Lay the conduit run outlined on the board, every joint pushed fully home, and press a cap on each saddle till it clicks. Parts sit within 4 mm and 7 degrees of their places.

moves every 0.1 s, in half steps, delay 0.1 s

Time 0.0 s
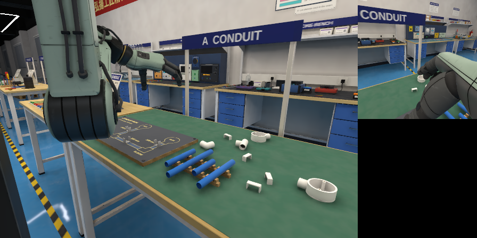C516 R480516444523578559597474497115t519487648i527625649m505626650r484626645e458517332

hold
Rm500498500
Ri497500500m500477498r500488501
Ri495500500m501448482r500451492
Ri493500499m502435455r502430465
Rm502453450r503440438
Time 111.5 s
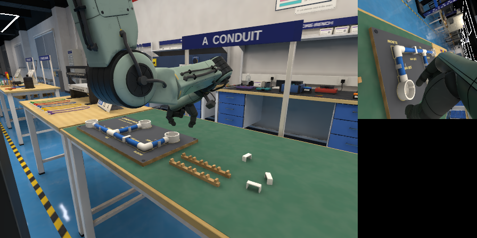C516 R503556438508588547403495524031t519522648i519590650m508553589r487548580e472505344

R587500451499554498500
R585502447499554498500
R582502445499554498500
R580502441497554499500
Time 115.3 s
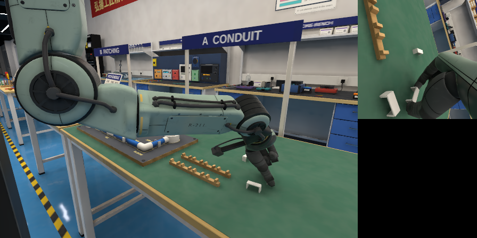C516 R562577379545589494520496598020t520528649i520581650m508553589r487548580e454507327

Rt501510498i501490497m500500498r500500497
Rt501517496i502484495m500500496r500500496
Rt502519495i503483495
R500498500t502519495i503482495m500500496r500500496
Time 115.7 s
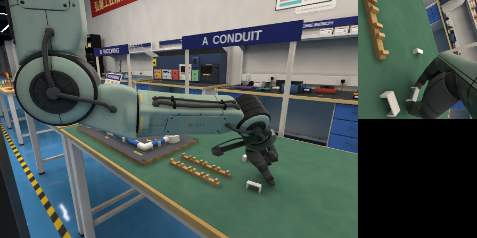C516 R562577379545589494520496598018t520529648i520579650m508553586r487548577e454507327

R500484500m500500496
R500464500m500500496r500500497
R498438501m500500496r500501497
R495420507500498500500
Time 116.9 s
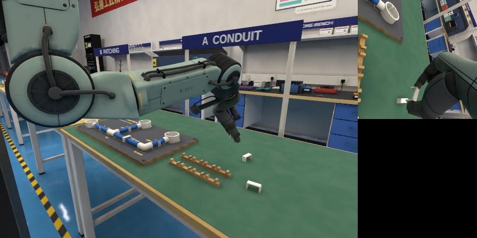C516 R540555407545589508488497599018t520530648i521580650m508554576r487551567e452507324

R406502571503466501500
R403502565503466501500
R399500558501466502500
R395500554502466504500
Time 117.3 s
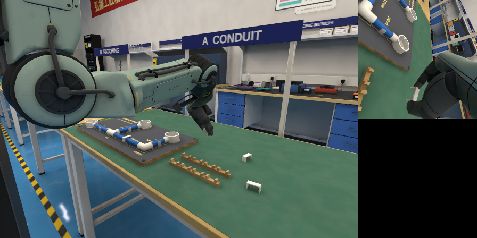C516 R519556423542589519464497593018t520530648i521580650m508554576r487552567e452507322

R392502548502466504500
R390502540502466504500
R388502532501466502500
R388504528501468502500
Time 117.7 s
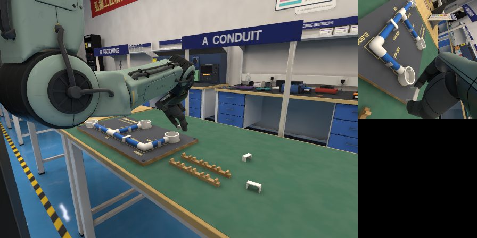C516 R492556434535589530439497579018t520530648i521580650m508554576r487552567e454507319

R402520519502472504500
R420536511502476504500
R452542507501484502500
R479538504
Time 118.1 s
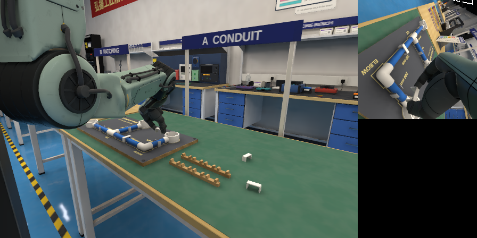C516 R475561437529589535428497569018t520530648i521580650m508554576r487552567e455507318

R494524501
hold
hold
R500508500
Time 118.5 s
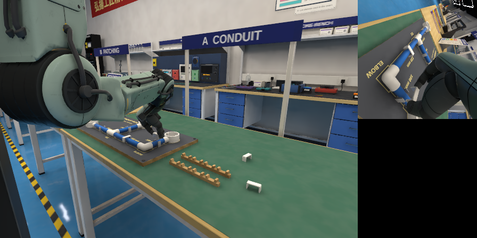C516 R474565437528589536427496568018t520530648i521580650m508554576r487552567e455507318

R500518500
R501520502
R501520502
R500520500
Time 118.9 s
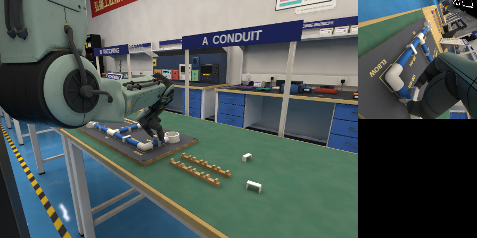C516 R474568437528589536427496568018t520530648i521580650m508554576r487552567e455507319

R499518498
R499512498
hold
hold
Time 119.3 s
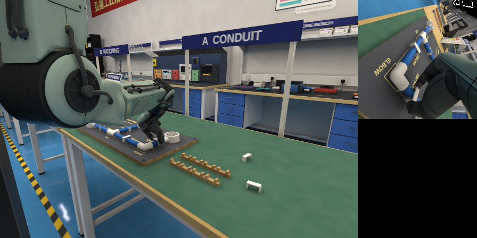C516 R474571437528589536427496568017t520530648i521580650m508554576r487552567e455507319

R500510500t503520495i503480494
R500520500i503479494
R499524498
R500526500
R500526500498500501500t503520495
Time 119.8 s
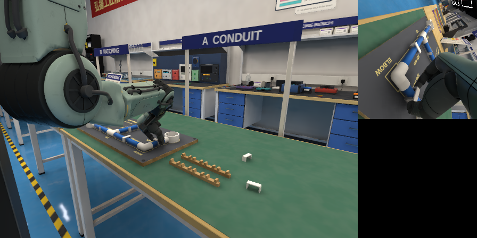C516 R474572437529589537427496568017t518530648i520579650m508554576r487552567e455507319

hold
hold
hold
R503512501
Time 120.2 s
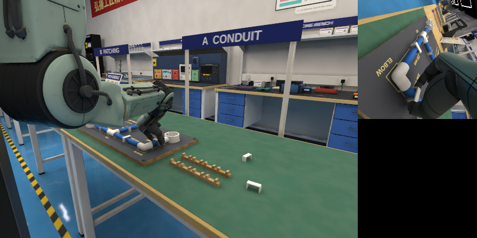C516 R474573437529588537427495568017t517530648i520579650m508554576r487552567e455507319

R503500501
R501496502
R500494500
hold
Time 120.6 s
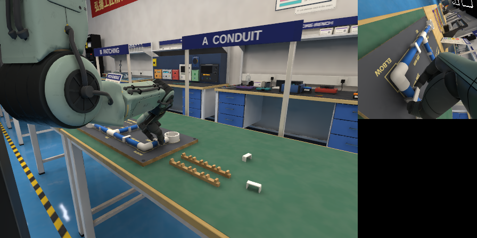C516 R474572437528589536427496568018t519530648i521579650m508554576r487552567e455507319

hold
R500498500t501515497i502484496
R500500500t500505499i500494499
Rt500499500i500501500
hold
Ri500501500
Rt500499500
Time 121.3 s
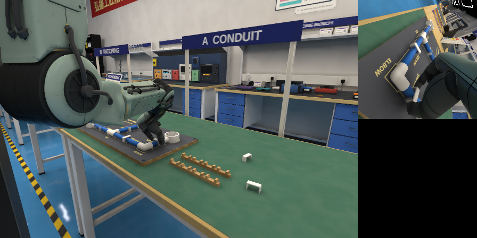C516 R474572437528589536427496568021t519528648i521582650m508554576r487552567e455507319

Rt500497500i500503500
R500498500t500493500i499508500m500499504r500498503
R500480500i499509499m500499508r500497507
R504458498t501497500i499506499m500498509r500497508
R515436494i500502500m500500507r500498508
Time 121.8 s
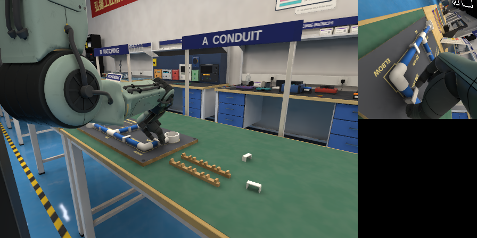C516 R474570437528589536427496568029t519523648i520588650m508553580r487550570e455507319

R533426490m499500505r500499506
R562448480500498500500m499501504
R586478471499496498500
R600494462499496498500
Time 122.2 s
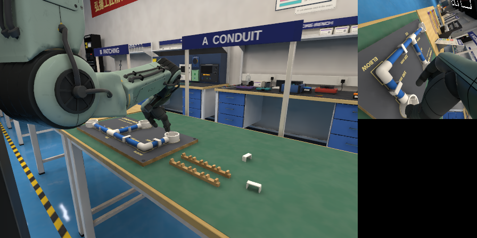C516 R481557435528589537426495567030t519522648i520591650m508552588r487548579e454507319

R600500453499496498500
R600502444499496498500
R600502440501496497500
R598502432499496498500
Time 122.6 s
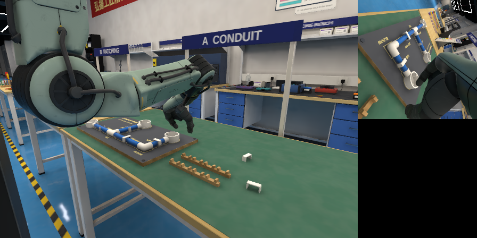C516 R503556425527588538424495564031t519522648i520591650m507553589r487548579e455507324

R594502425499496498500
R590502418499496498500
R587502411498496496500
R580502405498496496500
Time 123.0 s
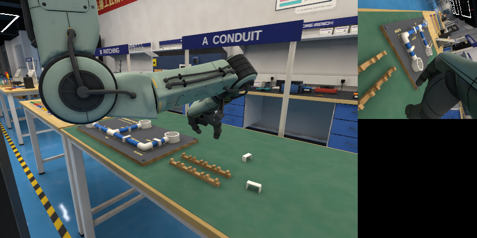C516 R524555409526587541421495561031t519522648i520591650m507553589r487548579e460508329

R572502400499494498500
R566502397
R558504394497496499500
R548518401497496499500
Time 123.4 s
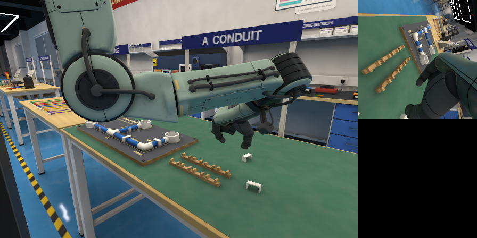C516 R540556387526586543419495558031t519522648i520591650m507553589r487548579e468507331

R534546422497496499500
R518560448
R508556476
R503538492
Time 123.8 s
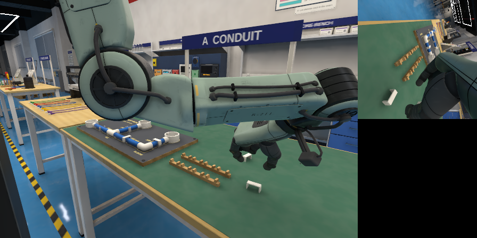C516 R548565369525586544417495556031t519522648i520591650m507553589r487548579e476506329

R501518497
hold
hold
R500518500
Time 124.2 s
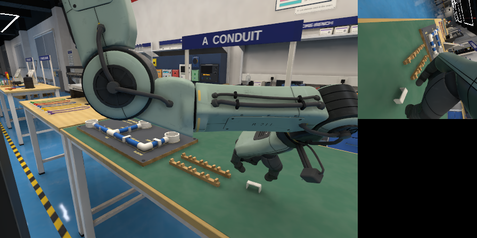C516 R548569369525587543417496556031t519522648i520591650m507553589r487548579e477506329

R501536497
R501540497
R500536500
R500522500
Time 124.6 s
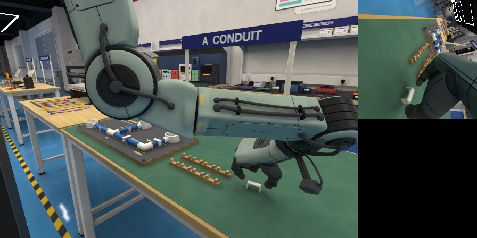C516 R548575368525587543417496556031t519522648i520591650m507553589r487548579e478506329

hold
hold
hold
Rt500501500i500498500
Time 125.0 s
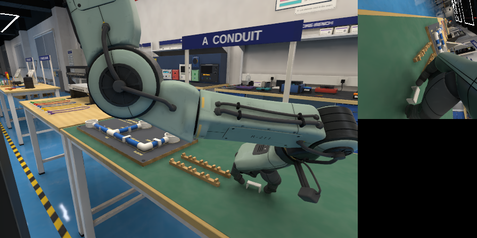C516 R548578368525587543417496556031t519522648i520591650m507553589r487548579e479506329

Rt500504500i500495500
hold
Rt500504500i500495500
Rt500503500i500495500
Rt500503500i500495500
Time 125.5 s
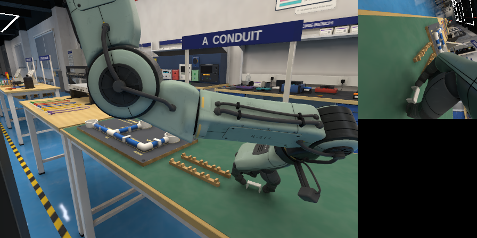C516 R548578368525587543417496556024t520526648i520586650m507553589r487548579e479506329

Rt500503500i500495500
Rt500503500i500494500
Rt500504500i500494500
Rt500505499i500493498m500500499
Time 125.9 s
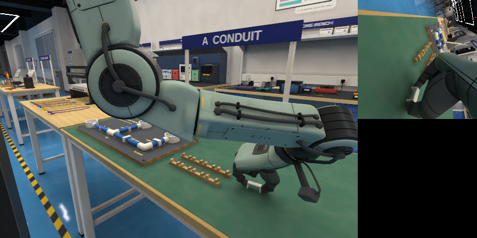C516 R548578368525587543417496556020t520528649i520582650m507553589r487548579e479506329

Rt501513497i502487496m501500496r500500497
Rt502519495i503482494r500500496
R500498500m500500496
R500480500t501520495i502482495m500500496r500500496
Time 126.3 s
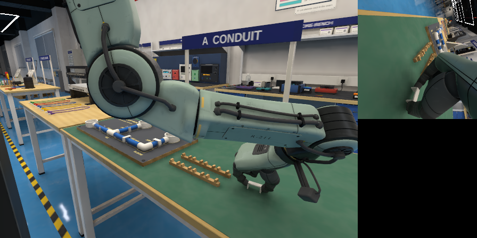C516 R548578368525587543417496556018t520529648i521579650m508553586r487548577e479506329

R498458501m500500496
R499432503i503482495m500500496r500500497
R500414513m500500496r500501497
R498422548500502500500
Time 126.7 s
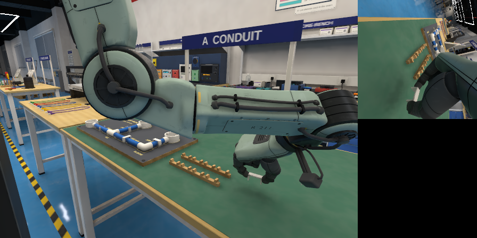C516 R548569368525587543417496556017t519530648i520579650m508553581r487548573e476506329

R495444586m500500497r500501497
R487470610503502501500
R480490623503502501500m500501497r500501498
R469498624502504499500
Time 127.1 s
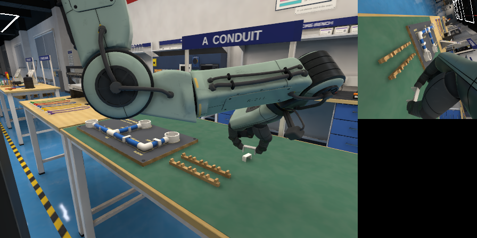C516 R547556385526587542418497558017t519530648i521579650m508553577r487549569e475506332

R459498622
R450500618503502501500t503519496r499502499
R445500616503502501500
R437500613504504500500
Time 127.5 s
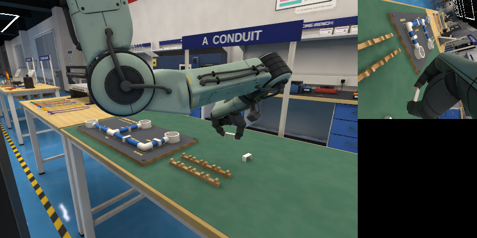C516 R538556411527587541420497560018t519530648i521579650m508554575r487551568e473506336

R430500610
R422500603503502501500
R418500598503502501500
R413500594504502500500
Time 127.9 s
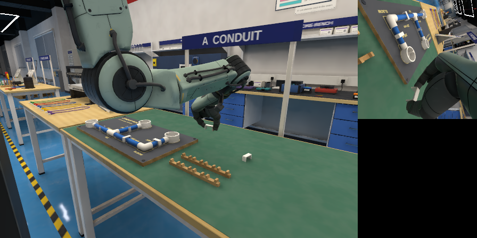C516 R521556438528587540422497562018t520530649i521579650m508554575r486552567e470506340

R407500590504502500500
R402500584503502501500
R398500577503502501500
R393500573503502501500
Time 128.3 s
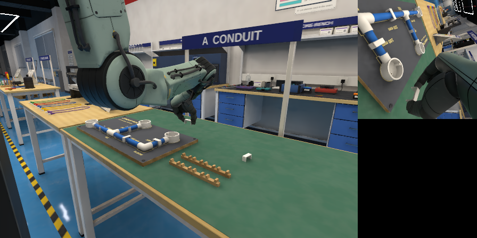C516 R504556455529587540423497563018t520530649i521579650m508554575r486552567e468506343

R389500568
R385500561503502501500
R382500556
R382500549
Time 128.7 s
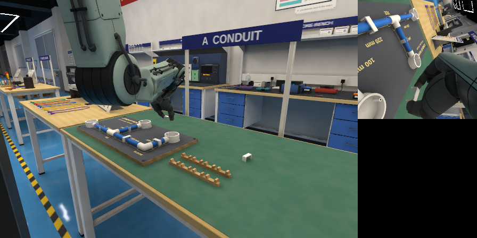C516 R480556470530587539424497565018t520530649i521579650m508554575r486552567e464506348

R379500544503502501500
R375502537
R377504532
R388518523501500502500
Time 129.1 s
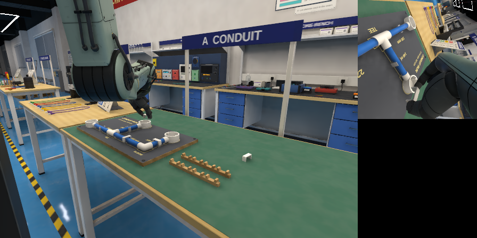C516 R454556479531587539425497567018t520530649i521579650m508554575r486552567e459504354

R404534515501502502500
R439542509
R472540503
R491524500
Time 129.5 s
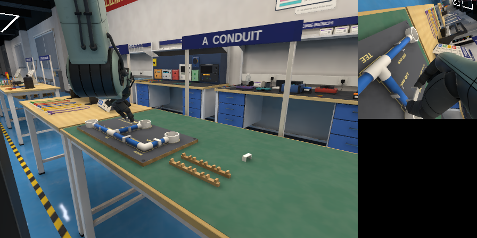C516 R434562483532587539426497568018t520530649i521579650m508554575r486552567e454503359

hold
R497502499
hold
hold
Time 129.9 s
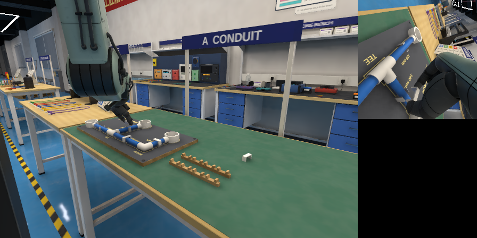C516 R433565483531587539426496567018t520530649i521579650m508554575r486552567e454503359

R500508500
R498516501
R498518501
R499520498
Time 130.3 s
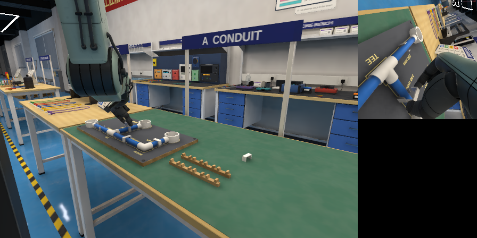C516 R433567483531587539426496567018t520530649i521579650m508554575r486552567e454503360

R499520498
R500518500
hold
R500502500
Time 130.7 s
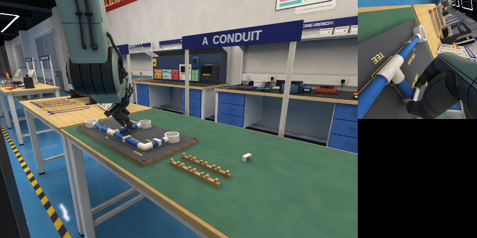C516 R432571483531587539426496567018t520530649i521579650m508554575r486552567e454502361

R500502500
hold
R500504500t502521494i503481494
R500510500t502522494i503480494
R500518500
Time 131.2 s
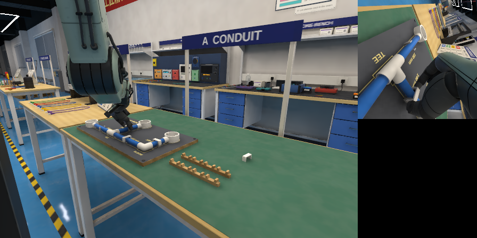C516 R432572483531586540426496567018t519530648i521579650m508554575r486552567e453502361

R500524500
R500526500t504522494
R500526500t503521495i503479494
hold
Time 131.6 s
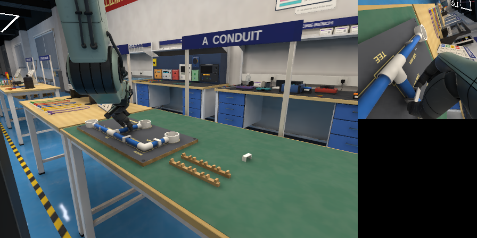C516 R432573483531586540426495567018t517529648i520578649m508554575r486552567e453502361

hold
R502512499
R502502499
R501498502
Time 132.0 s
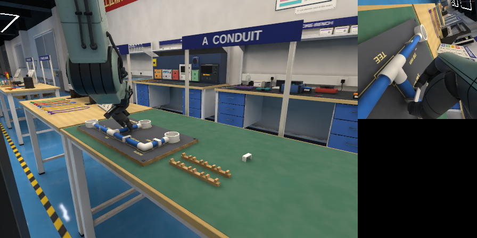C516 R432572483531586540426495568018t517530648i520579650m508554575r486552567e453502361

R500494500
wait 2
R500498500t502516496i503484495
R500502500t501505499i501494499
Rt500499500i500501500
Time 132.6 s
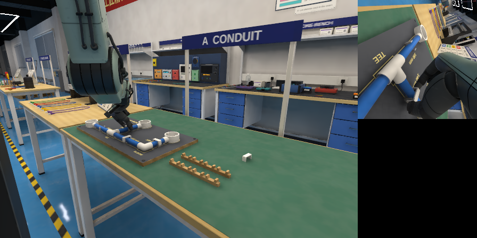C516 R432572483531587539426496567018t518529648i521579650m508554575r486552567e453502361

hold
Ri500501500
Rt500499500i500501500
Rt500497500i499503500
R500498500t501494500i499508500m500499504r500498503
R500480500t501493500i499508500m500499507r501497507
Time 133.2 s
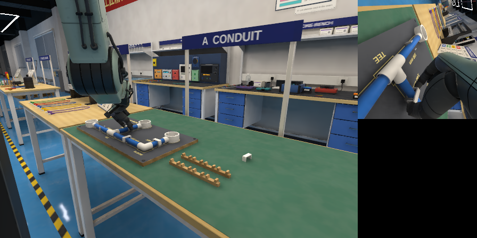C516 R432572483531587539426496567022t518527648i520582650m508554575r486552567e453502361

R503458501500502500500t501497500m500500507r501497508
R518436500496506502500m500500507r501499507
R538428501496510505500m500500507r500500505
R574446500491520509500r500500504
